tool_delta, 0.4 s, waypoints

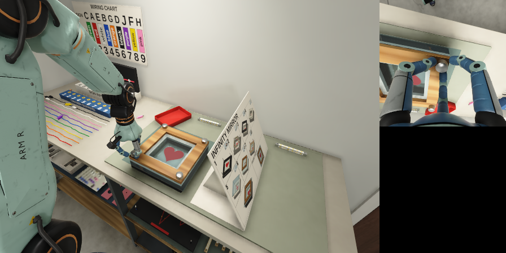R -206 510 492, 1 100 -1, -68 1 73, 30, tips 0 -23 146, 22 11 147, -18 12 146. Base. Camera 1445, 2 61 79, 100 -3 0

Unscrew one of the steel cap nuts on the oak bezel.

R500500500500501604501i499501500m499500500 B500500500
